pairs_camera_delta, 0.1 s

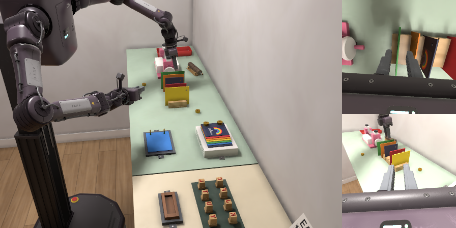R -139 -113 1499, 46 -29 84, 89 9 -46, 17. L 26 -282 1968, 19 84 52, 11 50 -86, 28. Base. Camera 913, -2 -86 -51

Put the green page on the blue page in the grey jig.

R: position x=+0 y=+0 z=+0 rotation rx=+0.1 ry=+0.1 rz=-0.1 grip=+11 | L: position x=+0 y=+18 z=+9 rotation rx=+0.0 ry=+0.0 rz=+0.1 | base forward=+0 left=+0 turn_left=+0.0
